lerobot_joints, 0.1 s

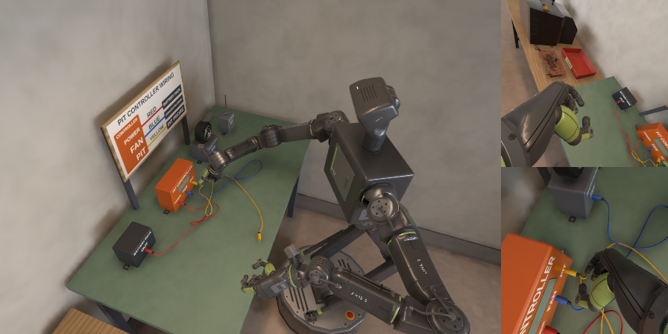R joints 53 33 -53 80 31 -96 168, 612 -287 877, 66 13 -74, -42 -76 -50, 12, tips 17 28 107, 17 66 108, 6 43 74, -10 40 66, -21 39 60. L joints 45 89 -46 129 57 -39 124, 477 281 1080, 46 -75 -48, -74 -62 26, 12, tips 17 -28 106, 17 -66 108, 6 -44 74, -10 -40 66, -22 -39 59. Torso joints 435. Base. Camera 550 729 1963, -12 -70 -70, -99 16 1
{"right_j1.pos": 53.2, "right_j2.pos": 32.7, "right_j3.pos": -52.6, "right_j4.pos": 80.3, "right_j5.pos": 30.7, "right_j6.pos": -96.2, "right_j7.pos": 168.1, "right_grip.pos": 13, "right_thumb_x.pos": 17.0, "right_thumb_y.pos": 27.5, "right_thumb_z.pos": 106.6, "right_index_x.pos": 17.3, "right_index_y.pos": 66.1, "right_index_z.pos": 107.7, "right_middle_x.pos": 6.4, "right_middle_y.pos": 43.1, "right_middle_z.pos": 73.9, "right_ring_x.pos": -9.9, "right_ring_y.pos": 40.0, "right_ring_z.pos": 66.3, "right_little_x.pos": -21.1, "right_little_y.pos": 38.7, "right_little_z.pos": 59.7, "left_j1.pos": 45.1, "left_j2.pos": 89.5, "left_j3.pos": -45.6, "left_j4.pos": 129.2, "left_j5.pos": 56.7, "left_j6.pos": -39.5, "left_j7.pos": 123.9, "left_grip.pos": 13, "left_thumb_x.pos": 17.2, "left_thumb_y.pos": -27.6, "left_thumb_z.pos": 106.2, "left_index_x.pos": 17.2, "left_index_y.pos": -66.5, "left_index_z.pos": 108.0, "left_middle_x.pos": 6.1, "left_middle_y.pos": -43.5, "left_middle_z.pos": 74.2, "left_ring_x.pos": -9.7, "left_ring_y.pos": -40.3, "left_ring_z.pos": 65.9, "left_little_x.pos": -21.5, "left_little_y.pos": -38.6, "left_little_z.pos": 59.0, "t1.pos": 434.7, "forward.pos": 0.0, "left.pos": 0.0, "turn_left.pos": 0.0}

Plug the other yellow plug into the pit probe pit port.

{"right_j1.pos": 52.7, "right_j2.pos": 35.1, "right_j3.pos": -52.0, "right_j4.pos": 90.4, "right_j5.pos": 31.4, "right_j6.pos": -101.4, "right_j7.pos": 168.2, "right_grip.pos": 12, "right_thumb_x.pos": 17.0, "right_thumb_y.pos": 27.2, "right_thumb_z.pos": 106.7, "right_index_x.pos": 16.8, "right_index_y.pos": 66.2, "right_index_z.pos": 107.6, "right_middle_x.pos": 6.4, "right_middle_y.pos": 43.1, "right_middle_z.pos": 74.0, "right_ring_x.pos": -9.9, "right_ring_y.pos": 40.1, "right_ring_z.pos": 66.0, "right_little_x.pos": -20.9, "right_little_y.pos": 39.2, "right_little_z.pos": 59.4, "left_j1.pos": 45.1, "left_j2.pos": 89.4, "left_j3.pos": -45.6, "left_j4.pos": 129.2, "left_j5.pos": 56.7, "left_j6.pos": -39.5, "left_j7.pos": 123.9, "left_grip.pos": 13, "left_thumb_x.pos": 17.2, "left_thumb_y.pos": -27.5, "left_thumb_z.pos": 106.9, "left_index_x.pos": 16.9, "left_index_y.pos": -66.4, "left_index_z.pos": 107.9, "left_middle_x.pos": 6.1, "left_middle_y.pos": -43.4, "left_middle_z.pos": 73.8, "left_ring_x.pos": -9.7, "left_ring_y.pos": -40.3, "left_ring_z.pos": 66.1, "left_little_x.pos": -21.3, "left_little_y.pos": -38.6, "left_little_z.pos": 59.0, "t1.pos": 434.7, "forward.pos": 0.1, "left.pos": 0.0, "turn_left.pos": 0.0}
